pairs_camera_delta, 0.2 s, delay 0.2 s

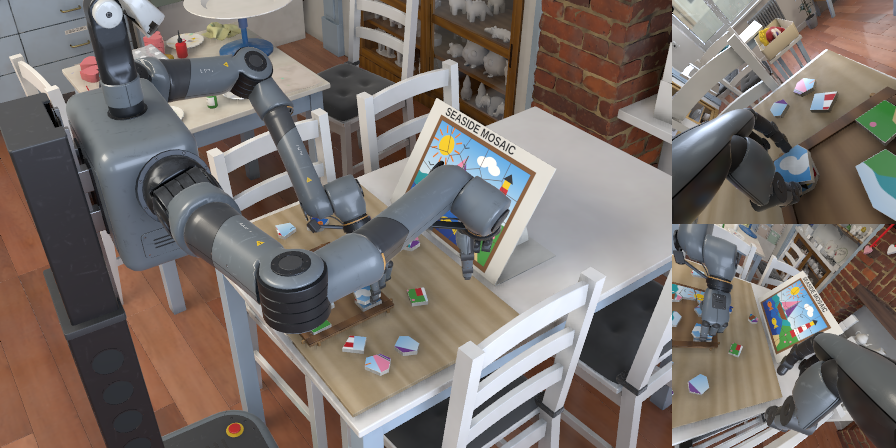R 241 67 1383, 5 80 59, 18 -59 79, 27, tips 17 16 123, 26 76 125, 6 43 75, -13 40 67. L 73 145 1677, 4 78 62, -58 -49 65, 25, tips 16 -17 123, 26 -72 125, 6 -44 66, -13 -41 59. Base. Camera 1903, -6 -80 -59

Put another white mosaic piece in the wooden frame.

R: position x=+0 y=+0 z=+0 grip=-1 thumb thumb_x=+0 thumb_y=+0 thumb_z=+0 index index_x=+0 index_y=+0 index_z=+0 middle middle_x=+0 middle_y=+0 middle_z=-1 ring ring_x=+0 ring_y=+0 ring_z=+0 | L: position x=-6 y=-8 z=+10 rotation rx=+1.9 ry=+14.0 rz=+10.2 grip=-15 thumb thumb_x=+2 thumb_y=-6 thumb_z=+0 index index_x=+0 index_y=+6 index_z=-1 middle middle_x=+0 middle_y=+0 middle_z=+0 ring ring_x=+0 ring_y=-1 ring_z=+0 | base forward=+0 left=+0 turn_left=+0.0
